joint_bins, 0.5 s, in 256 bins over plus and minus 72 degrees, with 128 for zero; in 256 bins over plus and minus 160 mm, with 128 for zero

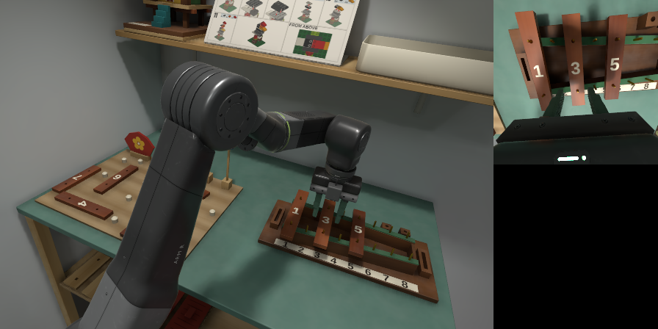R joints 20 36 65 0 78 -23, 562 -248 120, 1 0 -100, 5 -100 0, 46. Torso joints 264. Base. Camera -81 -255 606, 80 30 -51, 40 -91 9

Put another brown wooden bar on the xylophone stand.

114 112 156 129 116 114 107 128 128 128 128
